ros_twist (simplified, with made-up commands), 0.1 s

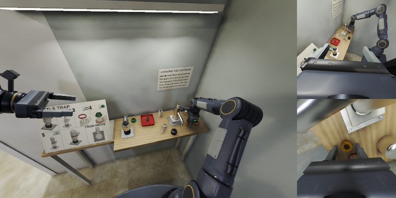R 505 -433 26, 0 0 -100, 96 -26 0, 58. L 398 236 425, 24 -87 -43, -94 -32 12, 110. Base. Camera 57 -15 684, 77 -14 -62, -17 -98 0

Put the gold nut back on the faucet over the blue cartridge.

right_twist: {linear: {x: -0.002, y: 0.003, z: -0.035}, angular: {x: 0.00, y: 0.00, z: 0.00}}
right_gripper: {position: 0.058}
left_twist: {linear: {x: 0.000, y: 0.000, z: 0.000}, angular: {x: 0.00, y: 0.00, z: 0.00}}
left_gripper: {position: 0.110}
cmd_vel: {linear: {x: 0.000, y: 0.000}, angular: {z: 0.00}}
